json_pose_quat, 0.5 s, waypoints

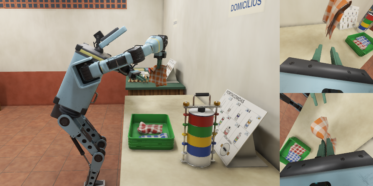R 567 -51 342, -7 6 -100, 64 77 0, 4. L 458 43 226, 70 -59 -40, -64 -77 0, 28. Base. Camera 264 -1730 580, 9 96 -25, 100 -9 0
{"right": {"position": [0.567, -0.051, 0.342], "rotation": [0.044, -0.339, -0.940, -0.014], "gripper": 0.004}, "left": {"position": [0.458, 0.043, 0.226], "rotation": [0.185, 0.787, -0.286, 0.514], "gripper": 0.028}, "base": [0.000, 0.000, 0.000]}

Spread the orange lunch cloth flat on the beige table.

{"right": {"gripper": 0.007}, "left": {"position": [0.463, 0.018, 0.240], "rotation": [0.186, 0.788, -0.286, 0.513]}}
